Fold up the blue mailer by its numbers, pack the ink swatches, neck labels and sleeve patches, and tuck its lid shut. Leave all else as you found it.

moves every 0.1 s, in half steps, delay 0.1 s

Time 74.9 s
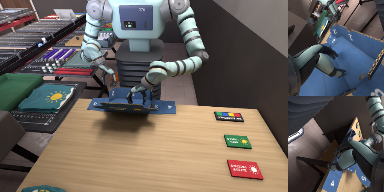C540 R443627429480593469597514478032t513517605i518561605m503561606e397614501 L487630392498599486599500486049t513492605i518430605m503430605e569594434

R478522498469478503500e506500563
R478522498469480501500e506498559
R478522498470480502500e500494551
R481518498475484503500
R488512498483488502500
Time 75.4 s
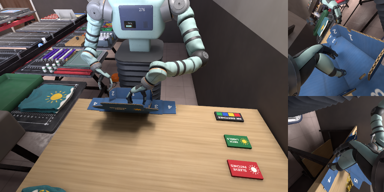C540 R438634427488579441599511494032t513517605i518561605m503561606e398614518 L487630392498599486599500486049t513492605i518430605m503430605e569594434

R496504499492494501500
hold
R500498503
R500498503
hold
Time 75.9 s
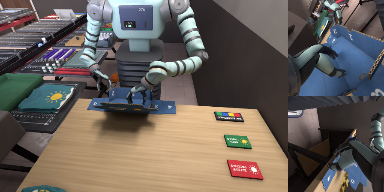C540 R436636426491574434599511499032t513517605i518561605m503561606e397613521 L487630392498599486599500486049t513492605i518430605m503430605e569594434

hold
R502496501 L502498501
R504496501
hold
L502496501
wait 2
R499524489499496502500 L506522505500498500500
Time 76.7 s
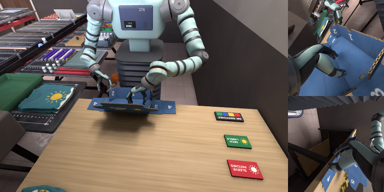C540 R436636426491574434599511499032t513517605i518561605m503561606e397613521 L487630391498599486599500486049t513492605i518430605m503430605e569594434

R498548478499492502500 L511544506499496502500
R499544476500494500500e508508481 L507540503499496502500
R499530476 L503528503
R497514469 L503514503
R496498463
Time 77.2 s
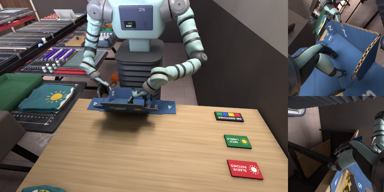C540 R436645421493574433599512503032t513517605i518561605m503561606e399614517 L488637392497599486599501489049t512492604i518430605m503430605e569598437

R497484475
R499472492
R501466498 Li501498501
R500466497500498497500t500498500i500502500m500503500e492496491 Lt502501500
R496470492503492487500t500492500i500508500m500509500
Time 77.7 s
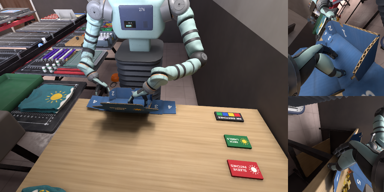C540 R435641415493574433599512503032t513517605i518561605m503561606e396614510 L488637392497599486599501489049t512492604i517430605m503430605e569598437

R493474484507486475500t500491500i500509500m500511499 Li502498500
R491474480509484469500m499510499
R491474480508486468500
R493474479505488471500 Li502498501
R498474478506490474500 Lt502501501
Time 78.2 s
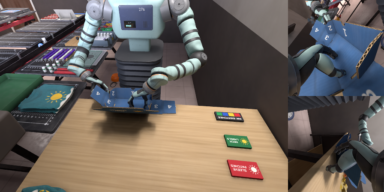C540 R434634412517577438598490514051t513509605i518570605m505574605e389610503 L488637392497599486599501489049t512492604i517430605m503430605e569598437

R502476476504490475500m498500500
R503478477504490475500m498499500 Li503497501
R502478478504490475500
R503476477503490477500m499499500
R510472475503490474500m500499500 Lt502502500i503497500
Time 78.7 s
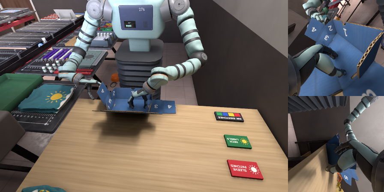C540 R435629406541573445591466523051t513508605i518570605m502573605e387607493 L488637392497599486599501489049t513491605i517430606m503430605e569597437

R518468471503490471500m500499500
R522466469503488471500
R527468470501488473500m501500501 Lt501502500
R539480467499490479500
R549492465498492486500
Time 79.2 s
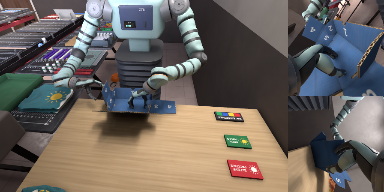C540 R440620398565560452576443532050t513508605i518570605m503570605e391606481 L488637392497599486599501489049t513491605i518430606m503430605e569597438

R549502470498494493500 Lt501503500
R548510479496500499500 Li503496500
R540516489496510512500
R534518496496518525500
R523516500495520529500
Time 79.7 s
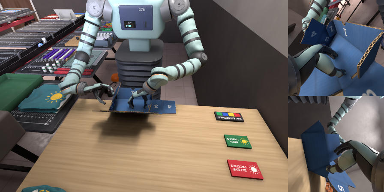C540 R452621391568556452573441535051t513508605i518571605m504571606e399608473 L488637392497599486599501489049t513492605i518430605m503430605e569598438

R512512502493520528500 Li502497500
R507510503493520525500 Li502497500
R507510503494520526500t500503500i500497500m500497500
R506510502496520525500t500504500i500495500m500496499
R506514502494520523500i501495500 Lt501504500
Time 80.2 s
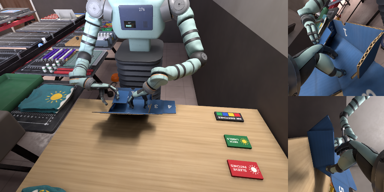C540 R455625391542567438591464522051t513508605i517573605m504571606e399611481 L488637392498599486599501489050t513491604i518429605m503430605e569597437

R507514503494520523500t500503500i501497501
R505516504497518520500t500505500i502494501m500499500
R502514501499510514500 Lt502504500
hold
Ri503494500
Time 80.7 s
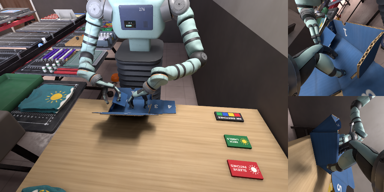C540 R456626392520568430598479508043t513515605i514573605m503567605e401613486 L488637392497599486599501489050t512491604i518429605m503430605e569598437

hold
Rt500496500i502493500 Li501498501
Ri503493500 Lt503505500
Rt500497500i503492500
Ri503491501
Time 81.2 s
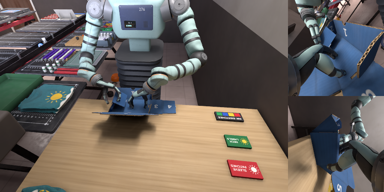C540 R456627392520568430598480508043t513513605i514572605m503567605e401613486 L488637392497599486599501489051t512492604i518429605m503430605e569598438

Ri504491501 Li502499500
Ri504490500 Lt502503500
Ri504490500
Ri504490500 Lt502502500
hold
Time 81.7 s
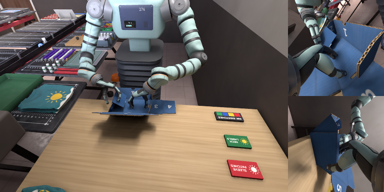C540 R456627392520568430598480508043t513512605i516569605m503567605e401613486 L488637392497599486599501489052t513494604i518429605m503430605e569598438

R497510497i504490500 Lt501501500
R497500497 Li502500500
R497490497e502500494 Lt501500501
R494490498503500505500
R490494500505500504500i501497499 Lt500499501i502501501
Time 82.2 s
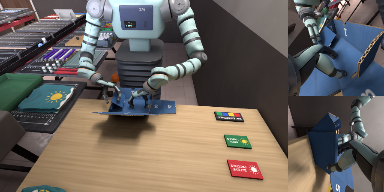C540 R456625392519569430598481508039t513512605i520561605m504567605e401613485 L488637392497599486599501489053t514494604i518429605m503430605e569598437

R488496503505500504500i501500500 Li501501500
R486496504505502504500i501499500 Lt499493500i500505500m500502500
R488502503509504505500i500499500 Lt500485499i499510500m500505500
R490510500513504506500i499499499 Lt500476497i499516499m500507499
R494514501517506508500
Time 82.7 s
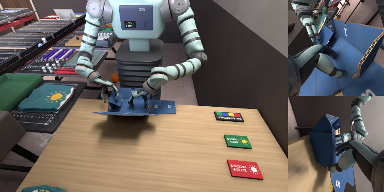C540 R453624392516573434598483505041t513512605i521565606m504567605e399611484 L488637392498599486599501489051t513493605i518429605m503432605e569597437

R497516500518508509500i499497499 Lt501487498i500510499m500501500
R503514500521506509500i499496499 Lt500502500i501505499m500498500
R507518498522504508500i499495500 Lt499516502i501499500m500496501
R508520496522504508500i500494500 Lt499518502i502496501m500494501
R508520496521504509500 Lt500520501i502496501
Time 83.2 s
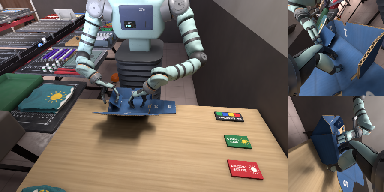C540 R453628393508584446599489498043t513512605i517569605m504567605e398609478 L488637392496599486599502489030t513476603i517432604m503434605e569598438

R503516497515504507500 Lt500521501i502496501m500497500
R498512499i501492500 Lt501519500i502496501
R496510499502500504500i502492501 Lt501515500
Lt502510499
R496508499i502491500 L500512500t501499500i502497500
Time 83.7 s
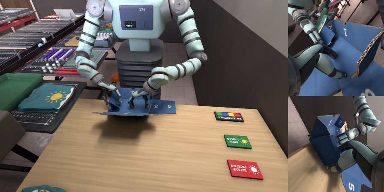C540 R455629393504589455600492495043t513512605i516568605m504567605e398607474 L489637392497599486599502489057t512499604i517430605m503429605e569598438

R498492499499496494500i502491500 L500502500t500492500i502497500
R503476497495490483500 L500490500t500496501i501500500m500502500
R500476500493486477500e501504508 L511488499t500492500i500504500m500505500
R495484509494486475500i500498500 L526490500t500489500i499509500m500505500
R497490513493486474500 L523496503t500488500i499505500m500505500
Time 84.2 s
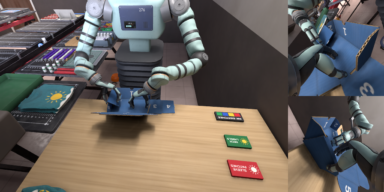C540 R456626392517587453598481501040t513511605i519561606m504567605e398608475 L490636391498599486599501489053t513496604i518429605m503431605e570597437

R497492510492486475500i500501500 L513500503t499495500i500505500m500504500
R495494509492486475500t499502500i500502500 L504510501t500496500i500503500
R494496508493484474500i500503499 L500518500t500490499i500509499m500504499
R495496506496484473500i499503499 L500514503t502475494i499517496m500509498
R497496503497484472500 Lt503471491i499520495m500510497
